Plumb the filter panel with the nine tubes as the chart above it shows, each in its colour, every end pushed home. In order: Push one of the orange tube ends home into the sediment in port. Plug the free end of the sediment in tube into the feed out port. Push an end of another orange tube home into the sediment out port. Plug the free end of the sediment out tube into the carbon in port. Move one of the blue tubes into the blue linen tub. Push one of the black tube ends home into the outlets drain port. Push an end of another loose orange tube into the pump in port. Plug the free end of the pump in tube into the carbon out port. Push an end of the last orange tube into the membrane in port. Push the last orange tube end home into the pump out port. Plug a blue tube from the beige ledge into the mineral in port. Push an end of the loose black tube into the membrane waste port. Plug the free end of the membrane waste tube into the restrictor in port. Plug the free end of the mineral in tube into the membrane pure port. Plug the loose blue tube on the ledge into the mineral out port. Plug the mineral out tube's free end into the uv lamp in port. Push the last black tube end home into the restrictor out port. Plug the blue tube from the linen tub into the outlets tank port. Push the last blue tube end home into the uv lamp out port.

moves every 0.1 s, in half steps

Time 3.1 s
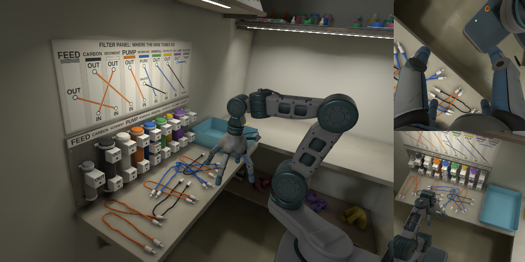C524 R541623439500600500449500414160t500407658i593500658m500593658r407500658e603547404

hold
R500494500
R500480500e500482500
R500464500e500464500
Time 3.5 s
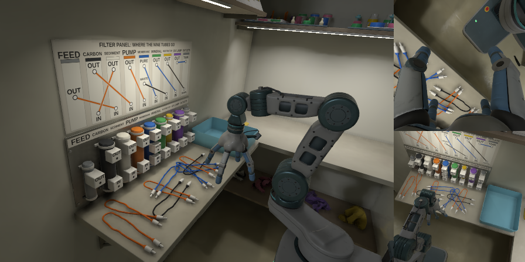C524 R541620439500600500449500414160t500407658i593500658m500593658r407500658e604545404

R500452500e500454500
R500450500e500456500
R500456500e500458500
R500470500e499458501
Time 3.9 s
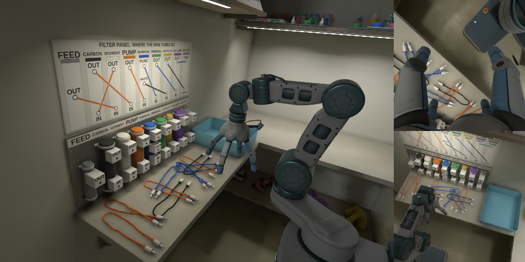C524 R541610439500600500449500414160t500407658i593500658m500593658r407500658e604536404

hold
hold
hold
hold
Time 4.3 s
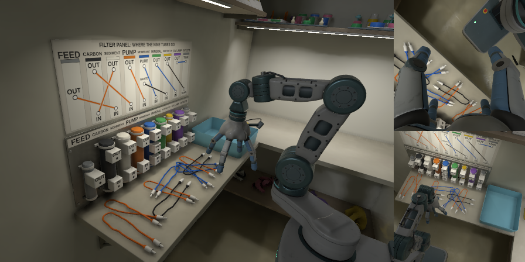C524 R541609439500600500449500414160t500407658i593500658m500593658r407500658e603533404

hold
hold
E506505
E518516
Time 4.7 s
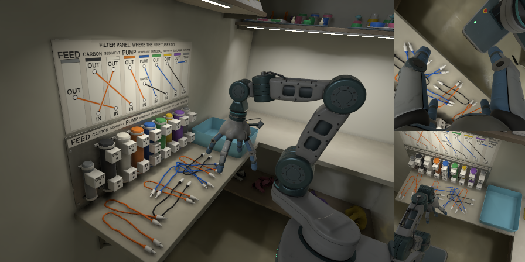C524 R541609439500600500449500414160t500407658i593500658m500593658r407500658e603533404

E526524
E522520
hold
hold
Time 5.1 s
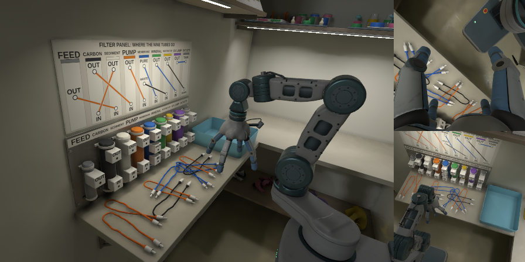C524 R541609439500600500449500414160t500407658i593500658m500593658r407500658e603533404

hold
hold
hold
hold
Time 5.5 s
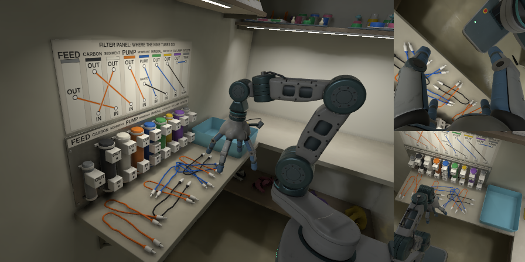C524 R541609439500600500449500414160t500407658i593500658m500593658r407500658e603533404

R500480500t500504500i496500500m500496500r504500500
R500464500t500512500i488500500m500488500r512500500
R502472499
Rt500511499i489500499m500489499r511500499
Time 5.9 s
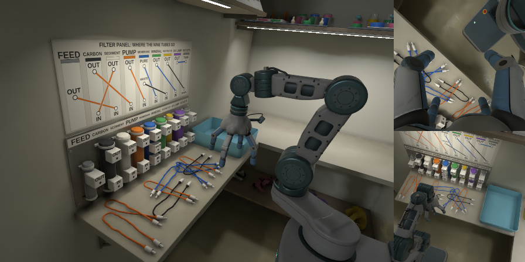C524 R541604439500600500449500414145t500418658i582500658m500582658r418500658e604533404

Rt500511499i490500499m500490499r510500499
Rt500512500i489500500m500489500r511500500
Rt500513500i488500500m500488500r512500500
Rt500513500i488500500m500488500r512500500
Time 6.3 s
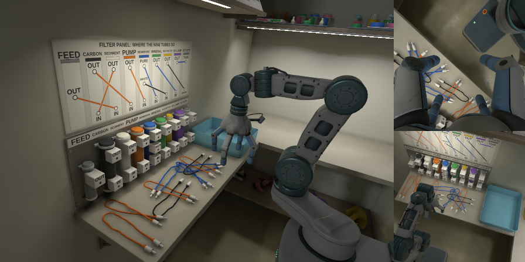C524 R541604439500600500449500414117t500433657i570500658m500570658r430500658e604533404

R498498501t500512500i488500500m500488500r512500500
R494498502501504502500t500512500i488500500m500488500r512500500
R487496502501508502500t500512500i488500500m500488500r512500500e499496516
R478496501502510503500t500512500i488500500m500488500r512500500e500494527
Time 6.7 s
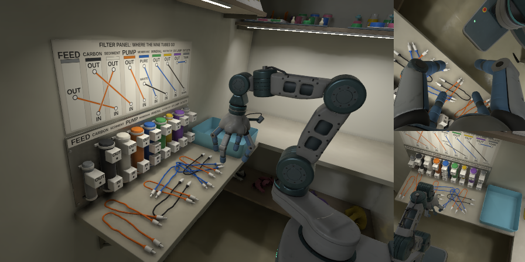C524 R539603440499600501446500416088t500448657i556500658m500556658r444500658e604533405

R473496500502514503500t500512500i488500500m500488500r512500500e500494530
R466494495502518506500t500512500i488500500m500488500r512500500e497494530
R463494490503520508500t500512500i488500500m500488500r512500500e497494530
R461496484502520509500t500512500i488500500m500488500r512500500e496494528
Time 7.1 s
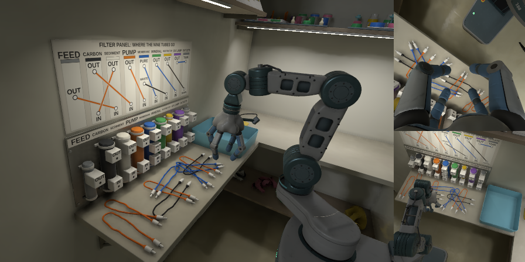C524 R532602438495600503435500424059t500463657i542500658m500542658r458500658e603531412

R459496475502522509500t500512500i488500500m500488500r512500500e493496528
R458498466500524510500t500512500i488500500m500488500r512500500e492498523
R460498460500522510500t500505500i488500500m500488500r512500500e492500516
R464500454497522510500t500505500i489500500m500489500r511500500e492502509
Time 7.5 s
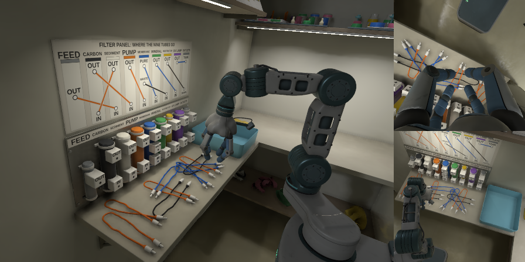C524 R523602431490599505423495436034t500475657i528500658m500528658r472500658e601531416

R467502452497520510500t500505498i493500497m500493497r507500497e492502506
R472502451497518510500t500519492i477500488m500477488r523500488e494504502
R478502454496516508500t500506498i490500496m500489496r511500496
R483502460496512505500t500513492i476500487m500476487r524500487
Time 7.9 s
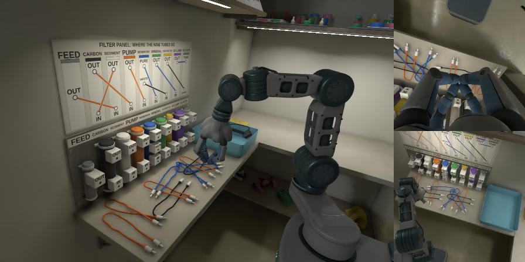C524 R517603421485599505416490447006t500487653i512500652m500512652r488500652e599532417

R487502469498508504500t500495503i505500504m500505504r495500504
R494500482t500491505i511500506m500511506r489500506
R498500491498502501500i511500506
hold
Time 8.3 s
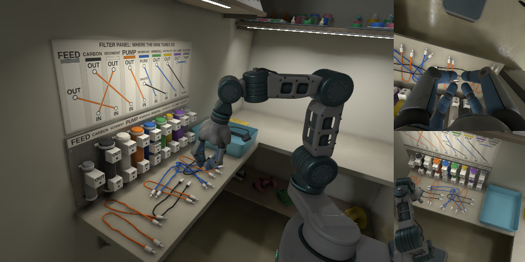C524 R516603418484599505414488450021t500479657i520500657m500520657r480500657e599532416

hold
hold
Rt500504498i496500498m500496498r504500498
R500502500t500515493i479500489m500478489r522500489
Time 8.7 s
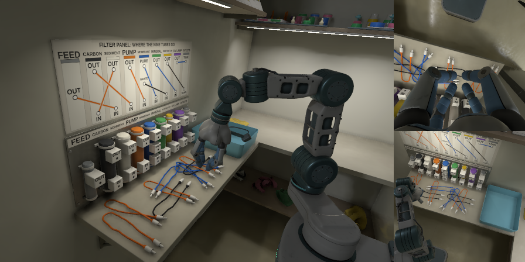C524 R516603418484599504414488450020t500481657i519500656m500520656r480500656e599532416

R500504500t500507497i490500496m500490496r510500496
Rt500516491i476500485m500475485r525500485
Rt500495503i506500503m500505503r494500503
Rt500495503i505500503m500505503r495500503
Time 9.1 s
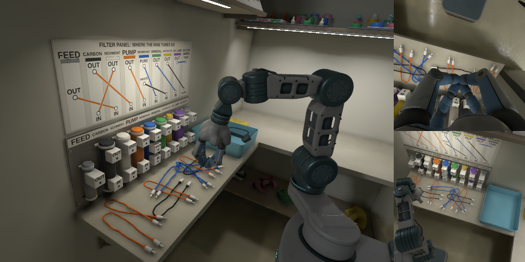C524 R516603418484599504414488450006t500487654i512500653m500512654r488500653e599532416

Rt500494503i507500504m500506503r493500504
Rt500502499i497500499m500496499r504500499 B503500495
Rt500511494i484500491m500483491r517500491 B511500482
R500500503t500516491i477500485m500477485r524500485 B521499464
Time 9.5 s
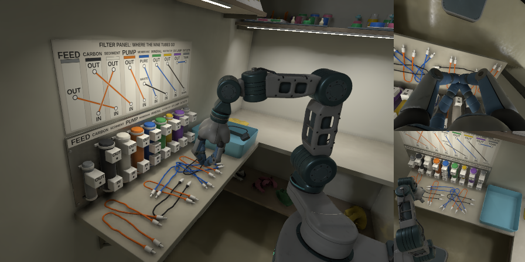C524 R515603423484598505413488453003t500488654i510500653m500510654r490500653e598532418

R496502505500500500500t500494503i507500504m500507503r492500503 B530499448
Ri509500505m500509504 B535498441
R500500503r491500504 B535498440
B532498447
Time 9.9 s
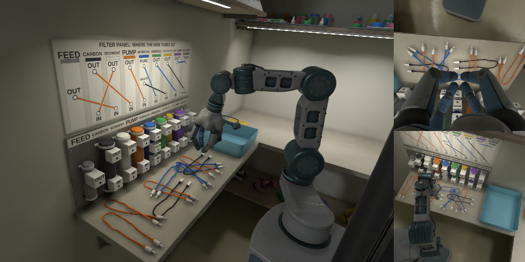C524 R515603451485599508406488470017t500482657i517500657m500518657r482500657e595532430

B525499460
R500500497m500500501r500500501 B515499477
hold
R499498494
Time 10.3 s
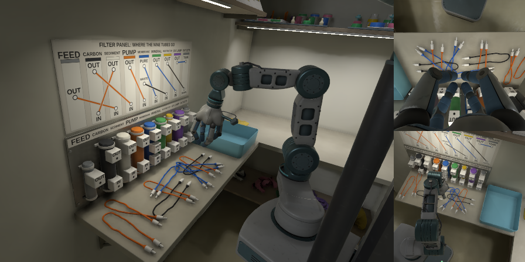C524 R515603460485599509404488475018t500481657i518500657m500519658r482500658e594532436

R500498497
hold
hold
hold
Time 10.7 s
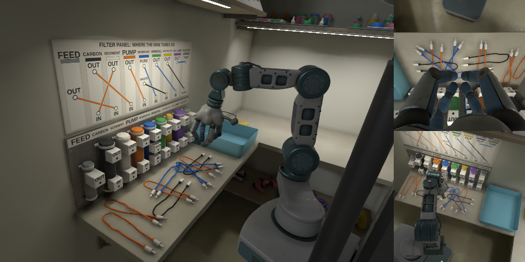C524 R515603459485598509404488475018t500481657i518500658m500518658r482500658e594532435

hold
R495504494501488498500
R491510483502474494500
R480520467503454490500
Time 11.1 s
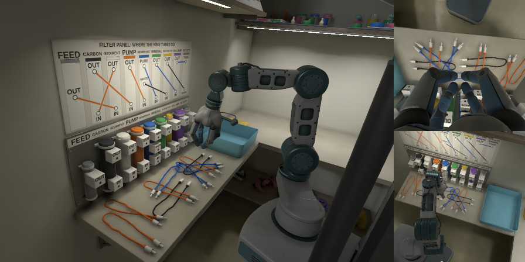C524 R514605457487599508408491463018t500481657i518500658m500518658r482500658e593532436

R472528458504438488500
R468532450503426487500
R468532447501422486500
R468532447500422487500
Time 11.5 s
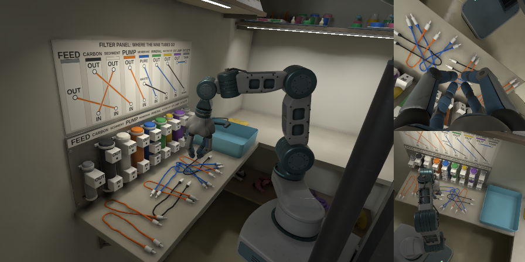C524 R507611446494600504440500420018t500481657i518500658m500518658r482500658e583532436

R468532447499420489500
R468534447497420490500
R468534447497420490500
R468534447495420491500
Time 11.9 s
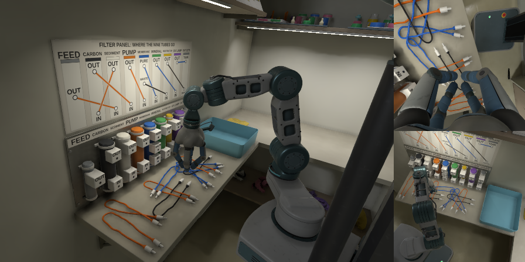C524 R501619435500600501495501400018t500481657i518500658m500518658r482500658e572534435

R468532447493420492500
R468532447493420492500
R468532447491420493500
R468534447489420494500e440528489
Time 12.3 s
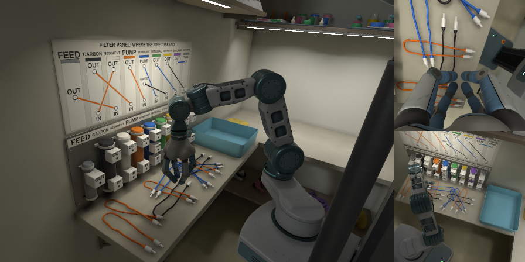C524 R494626423507600497552493415018t500481657i518500658m500518658r482500658e559537432

R466534449488422496500
R468534447485422496500
R466534446485420496500
R466534449484420498500
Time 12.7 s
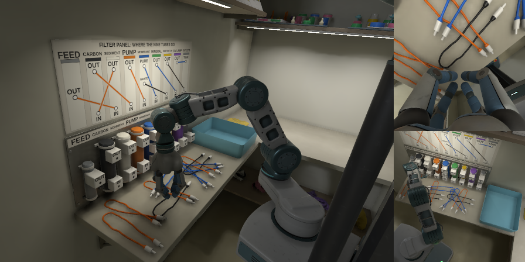C524 R487633412514599493590484459018t500481657i518500658m500518658r482500658e546544429

R469532448481422498500
R468532450480426500500
R470530454482432501500
R478522463487448500500
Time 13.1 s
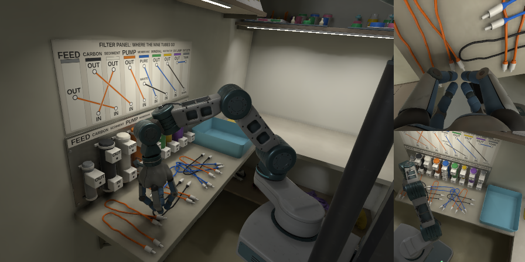C524 R481639401520597489597481512018t500481657i518500658m500518658r482500658e533550426

R486514476490466500500
R493506489494484501500
hold
hold
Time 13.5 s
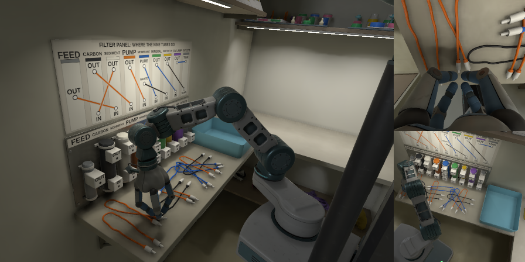C524 R479641399521597489595482524018t500481657i518500658m500518658r482500658e529553425

hold
hold
R497510500496498495500t500498500i502500500m500502499r498500499
R493518499491498488500
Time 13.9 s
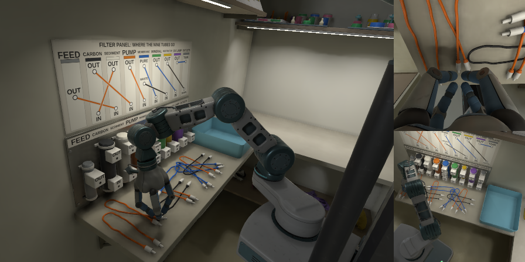C524 R479642399524596487595480525019t500481657i519500658m500519658r481500658e528553425

R488530499486496482500r498500500
R487536497486496479500
R491534495488498483500
R494528495493504489500
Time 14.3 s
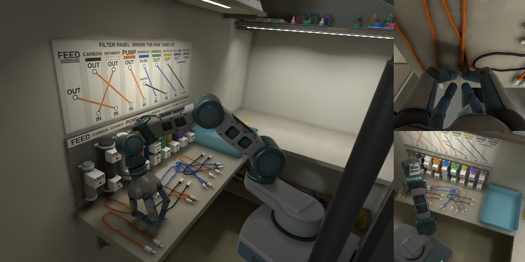C524 R477649398536591479591470528021t500480657i520500658m500520657r479500658e514560426

R494518495497514498500
R493510492500520500500
R495508494500516500500
R495508494500510500500
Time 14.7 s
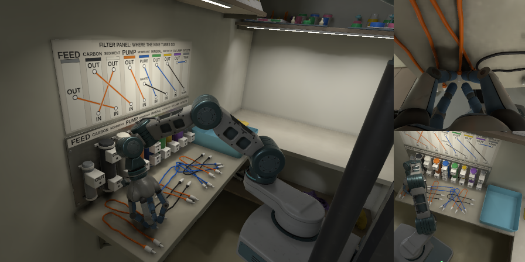C524 R476651397534591475594470518022t500480657i520500657m500520657r479500658e513561426

Ri502500501
hold
hold
hold
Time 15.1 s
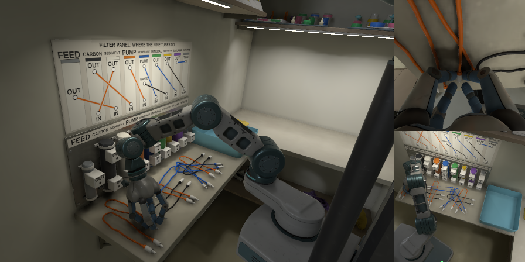C524 R475651396534591474594470517022t500480657i520500657m500520657r479500658e512561426

hold
R500504500
R499506502t500499500m500496500r505500499
hold
